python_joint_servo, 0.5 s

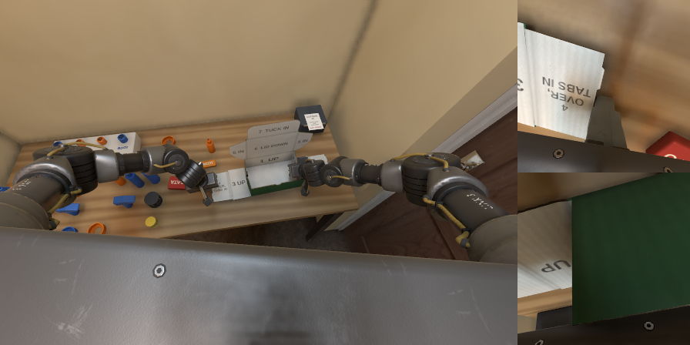R joints 51 19 -109 67 -6 -33 101, 584 -118 25, 58 21 -79, -29 96 4, 2. L joints 47 33 -92 83 -45 -36 141, 455 232 17, 19 -4 -98, -28 96 -9, 0. Torso joints 916. Base. Head 4 62. Camera 112 5 833, 47 3 -88, 7 -100 0
right.servo_j([0.899, 0.328, -1.908, 1.168, -0.098, -0.571, 1.756])
right.gripper.move(0.002)
left.servo_j([0.815, 0.572, -1.613, 1.448, -0.779, -0.635, 2.467])
left.gripper.move(0.000)
torso.move(0.916)
base.move(0.000, 0.000, 0.000)
head.move(0.071, 1.083)

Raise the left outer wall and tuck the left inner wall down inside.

right.servo_j([0.900, 0.307, -1.942, 1.140, -0.084, -0.583, 1.763])
right.gripper.move(0.000)
left.servo_j([0.808, 0.640, -1.579, 1.547, -0.670, -0.563, 2.416])
head.move(0.069, 1.083)
